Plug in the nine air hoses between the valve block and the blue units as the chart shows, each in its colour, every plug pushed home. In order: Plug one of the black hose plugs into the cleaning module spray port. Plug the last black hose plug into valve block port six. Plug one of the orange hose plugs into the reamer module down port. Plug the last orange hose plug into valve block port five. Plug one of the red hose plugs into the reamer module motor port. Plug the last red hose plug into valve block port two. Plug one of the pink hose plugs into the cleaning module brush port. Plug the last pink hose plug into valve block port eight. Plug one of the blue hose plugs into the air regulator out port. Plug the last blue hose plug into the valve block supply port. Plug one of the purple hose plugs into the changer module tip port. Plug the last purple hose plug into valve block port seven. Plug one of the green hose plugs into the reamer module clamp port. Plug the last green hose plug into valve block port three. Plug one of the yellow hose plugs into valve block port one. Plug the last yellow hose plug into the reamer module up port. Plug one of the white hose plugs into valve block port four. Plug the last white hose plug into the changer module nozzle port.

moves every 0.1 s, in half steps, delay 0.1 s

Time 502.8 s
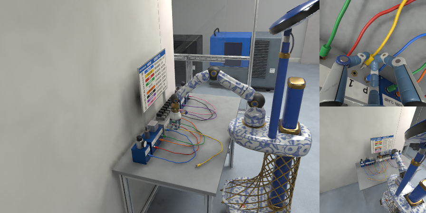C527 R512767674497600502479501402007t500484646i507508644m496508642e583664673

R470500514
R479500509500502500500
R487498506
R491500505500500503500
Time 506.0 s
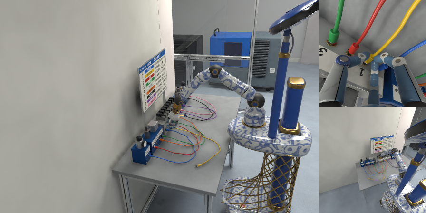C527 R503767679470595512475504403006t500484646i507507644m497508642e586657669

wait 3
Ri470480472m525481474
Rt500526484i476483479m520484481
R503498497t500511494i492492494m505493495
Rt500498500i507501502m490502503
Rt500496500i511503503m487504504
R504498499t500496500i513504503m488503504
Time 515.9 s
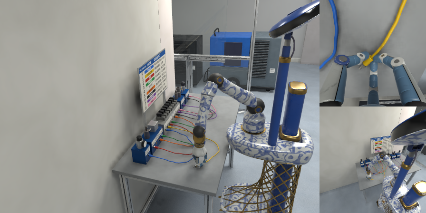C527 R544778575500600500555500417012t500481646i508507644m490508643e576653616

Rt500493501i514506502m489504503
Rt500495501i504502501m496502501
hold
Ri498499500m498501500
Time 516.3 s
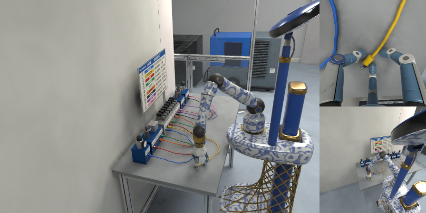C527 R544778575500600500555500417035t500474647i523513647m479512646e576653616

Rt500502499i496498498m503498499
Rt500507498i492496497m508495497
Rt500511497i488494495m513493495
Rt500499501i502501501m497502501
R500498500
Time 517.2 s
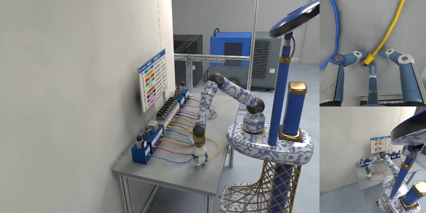C527 R543777574500600500553500415034t500474647i521512646m478513646e576653617

R492506499500506500500
R497508500t500501500
hold
hold
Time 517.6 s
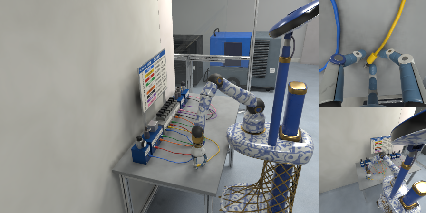C527 R542778574500600500551500414033t500475647i521512646m478513646e575654616

Rt500505500i497498500m504498500
hold
Rt500505500i496498500m504497500
Rt500505500i496498500m504497500
Rt500505500m504497500
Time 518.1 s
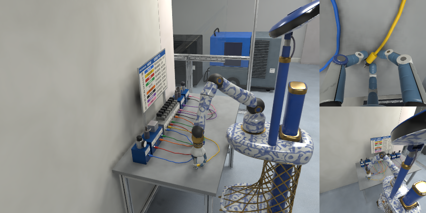C527 R542778574500600500551500414025t500480647i518510646m482511646e575654616

Rt500505500i496498500m504498500
Rt500499500i496498500m499500500
R503504500i498499500m499500500
Rt500513494i485491492m516491492
Rt500525487i473484480m530483480
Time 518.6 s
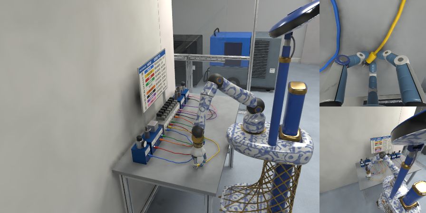C527 R542778574500600500551500414021t500481647i515509647m483510647e575654616

Rt500533479i465479468m536479468
Ri469479470m528480473
Ri470480472m524481476
hold
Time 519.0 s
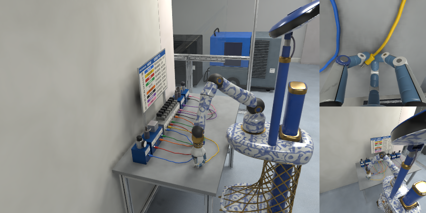C527 R542778574500600500551500414008t500485646i509508644m497508641e575654616

hold
R494476502500502500500
R485450507500508500500
R473424514498516501500t500526484i475482479m518483482
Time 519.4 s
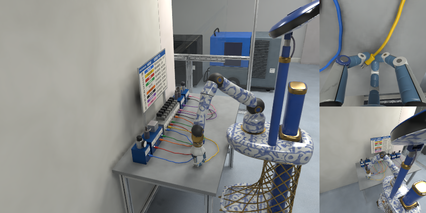C527 R541773575499600500549500413008t500485646i508509644m497508642e577651618

R459412523498524501500t500525485i476483480m518483483
R443418534500526500500t500528483i473481476m521482480
R427434544500526500500t500531480i470479472m523480476
R416454553501526502500
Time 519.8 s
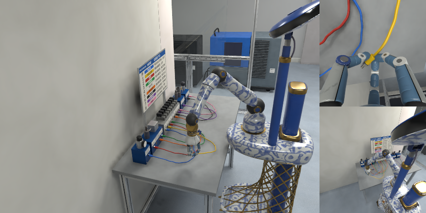C527 R529756582499600499532500405008t500485646i508509644m497508642e581646624

R412470559501526502500
R413484564500526503500
R413494568500526503500
R420502576500526503500
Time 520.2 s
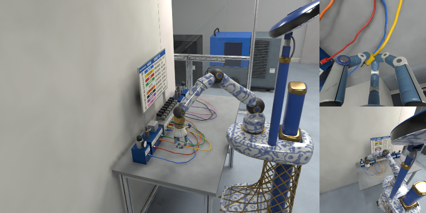C527 R511752595498600500514500401008t500485646i508509644m497508642e577652628

R428510582501526502500
R441524589503528503500
R454538589501528504500
R458550575501524504500
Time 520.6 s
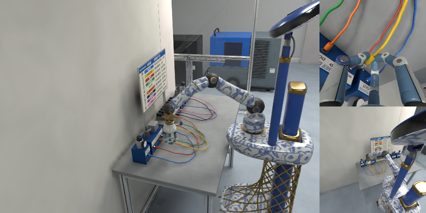C527 R498756613497600501494500400008t500485646i508509644m497508642e571661634

R456558559503522503500
R461552534501518502500
R471540518501514502500
R484522508
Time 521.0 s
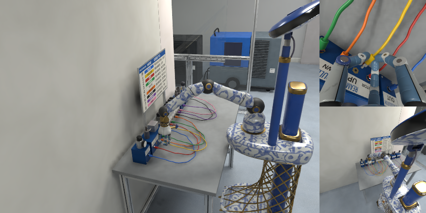C527 R490767622496600502480501402008t500485646i508509644m497508642e566672635

Rt500529482i473481475m521481479
Rt500523487i478484483m516484486
R502498499500500503500i479484484m515485487
hold
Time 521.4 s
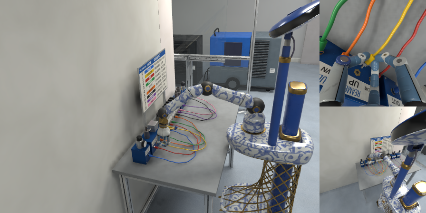C527 R489768623495600502480501402008t500485646i509509644m497508642e565673635

Ri479484483
R498500501
R490498503499498496500
R482496507496496493500
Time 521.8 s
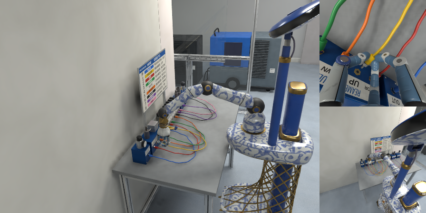C527 R488767623496600502480501402008t500485646i509509644m497508642e565674635

R481496508498496494500
R484498508
R487500506
R490500503501500502500
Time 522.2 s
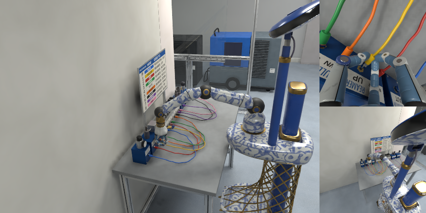C527 R485767624499600500482500402008t500485646i509509644m497508642e563680634

R491502502504500507500
R493500501506500513500
R496500501504500512500t500526485i475482479m518483483
R498498501t500529482i472481475m521481479
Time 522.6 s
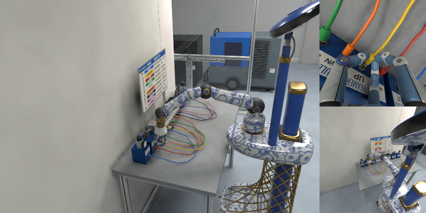C527 R484767625492600503482502402008t500484646i509508644m497508642e564677634

Rt500532479i470479471m524480475
hold
R497498500501500502500
R499496498504500512500
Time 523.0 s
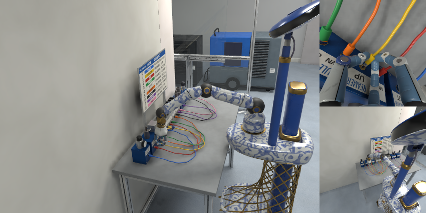C527 R484767625492600504482502402008t500485646i509508644m498508642e564676634

R499494498509502524500
R502494499511502530500
R502496499511500530500
R500496500510500528500
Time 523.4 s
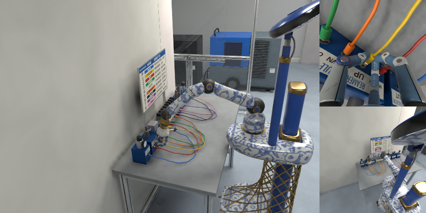C527 R483767625474596511480506402008t500485646i509508644m498508642e568666631

R500494500509500524500
R494492502502500506500
R487492506496500488500
R481494508494500487500
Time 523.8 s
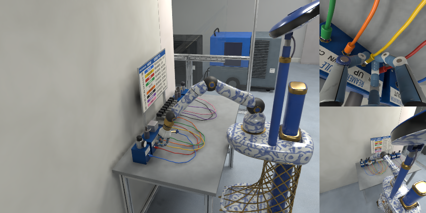C527 R483767625470594513479507402008t500485646i508508643m498508642e569664630

R481496508
R481496508
R476496509
R478496508
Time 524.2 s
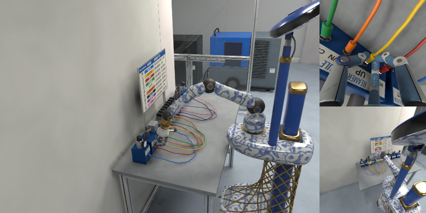C527 R481767626473596511480506402008t500485646i509508644m499508642e567668631

hold
R491498502
R500498500
R504498499
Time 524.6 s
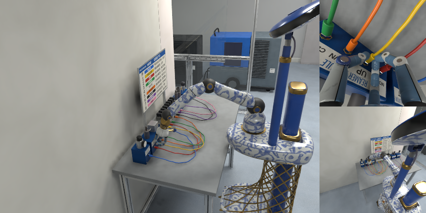C527 R481767626472595512480506402008t500485646i509508644m499508642e568667631

R506498498
hold
hold
R500498500
hold
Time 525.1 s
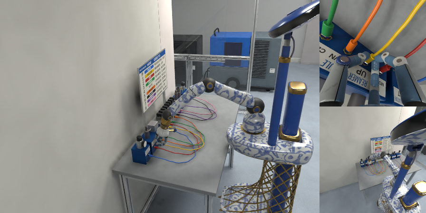C527 R481767626472595512480506402007t500485646i508508643m498508642e568666631

hold
R502498499
R500498500
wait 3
Rm524481475
R502498499t500528482i474482477m520482479
Rt500515492i487490491m506490493
R504498499t500500499i504499501m490499502
Rt500495500i509502503m485502504
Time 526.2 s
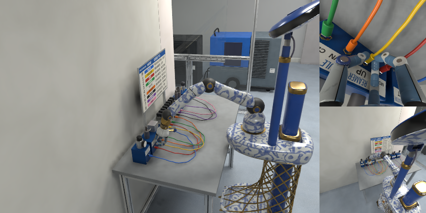C527 R482767625472595511480506402009t500483646i509508644m496508642e568666631

Rt500495500i511503503m487504504
Ri512503503m488503504
Rt500499500i509502502m489502503
Ri506501501m490501502
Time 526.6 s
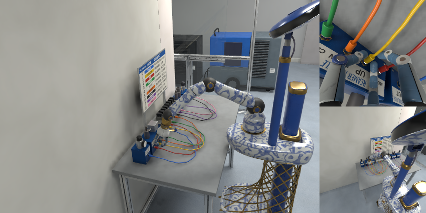C527 R482767625472595512480506402025t500479646i520511647m486511646e568665631

R496498501t500501500i499500500m490500502
Ri497499500
Rm491500501
Ri498499500m491500501
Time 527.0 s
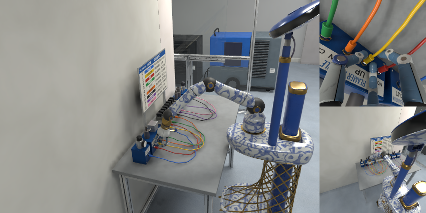C527 R482767625471595512481506402025t500480646i519510647m483511647e568665631

hold
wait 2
R509476498499504498500t500497500i502502500m488502501
R525454495497506497500t500496500i503502499m487502500
R544436510498508494500m490502500
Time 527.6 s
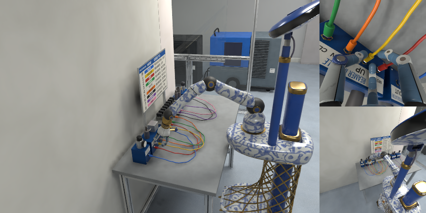C527 R485762624472595512479506402033t500477646i520511647m474512647e571661631

R557428529498508491500i502501500m501501500
R560432552496508493500m506500499
R557444573496510493500m507500499
R554456588498510491500
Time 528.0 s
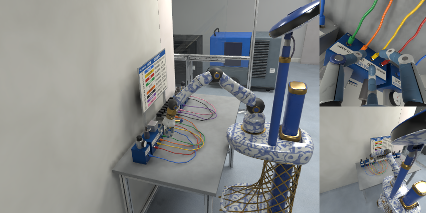C527 R497749634476596511473505404035t500476646i522512647m476513647e581648637

R549462592496510493500
R546466594496510493500
R547466596496508493500
R546466594496508493500
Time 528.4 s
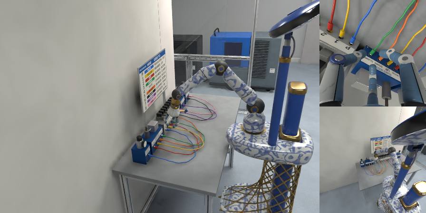C527 R507742654481598510467504406034t500476646i522512647m478513646e590642646

R547464596496510493500
R546466594496510493500
R545466593496508493500
R545466593496508493500
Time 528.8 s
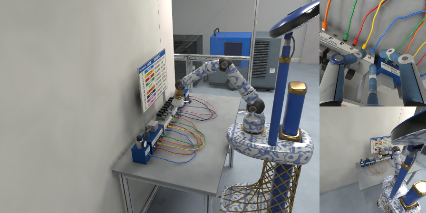C527 R517734674486599509461503408034t500476646i522512647m478513646e598639653

R546466594496510493500
R545466593496510495500
R546466594496508495500
R546466594496508493500
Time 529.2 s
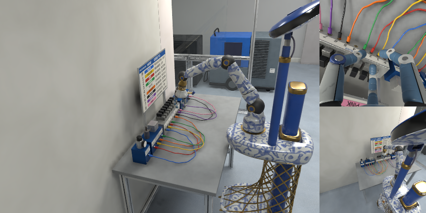C527 R527727693491599506455502410034t500476646i522512647m478513646e604639659

R546468594496510493500
R546468594496510495500
R546466594496508495500
R546466594495508494500
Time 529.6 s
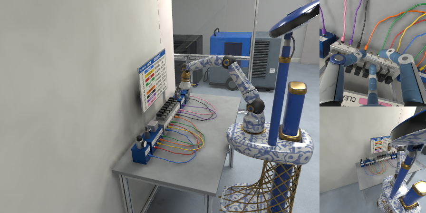C527 R537720713495600504450500414034t500476646i522512647m478513646e607642667

R545468593496508493500
R544470588498510494500
R540472581497508497500
R531478563497506497500
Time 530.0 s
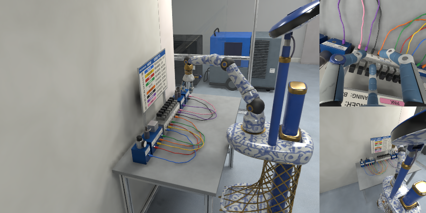C527 R547713732499600501445500417034t500476646i522512647m478513646e607649676

R521486545
R511492522500502497500
hold
hold
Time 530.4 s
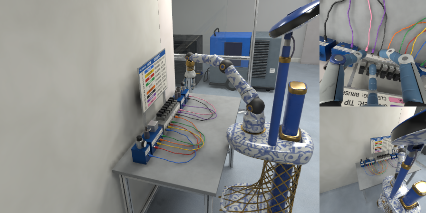C527 R550711738500600500443500418034t500476646i522512647m478513646e605654679

hold
R500500500 B501498500
B504493500
B509485500
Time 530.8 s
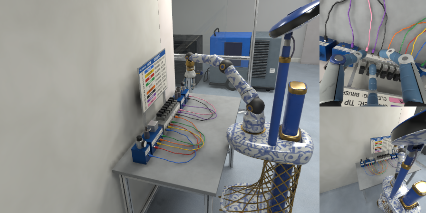C527 R550711739500600500443500418034t500476646i522512647m478513646e605653680

B514476500
B518468500
B522462500
B526456500
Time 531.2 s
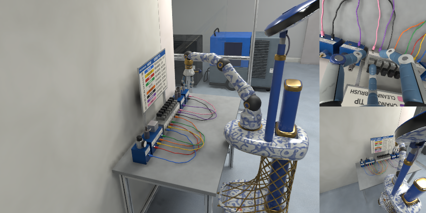C527 R548711753500600500443500418034t500476646i522512647m478513646e603653695

B530449500
B531445500
B534441500
B535439500
